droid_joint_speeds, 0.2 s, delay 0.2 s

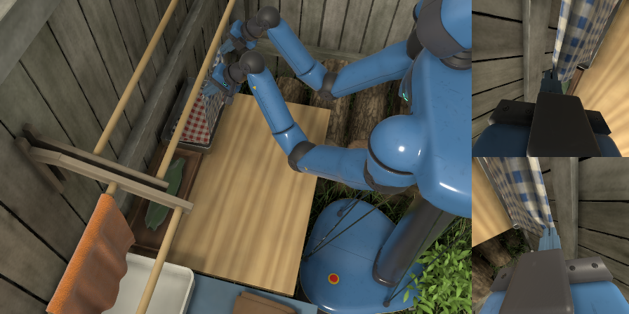R joints -1 35 106 5 -98 -95, 701 -190 317, 68 9 -73, 72 11 69, 2. L joints -28 39 99 -24 -99 -66, 673 4 317, 68 9 -73, -72 -10 -69, 2. Torso joints 667. Base. Camera 152 812 1423, 25 -47 -85, -91 -41 -5

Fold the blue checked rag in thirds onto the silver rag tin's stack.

[-0.01, 0.02, -0.09, 0.00, 0.10, 0.00, 1.00, 0.03, 0.02, -0.08, 0.02, 0.10, 0.02, 1.00, 0.000, 0.000, 0.000, 0.00]
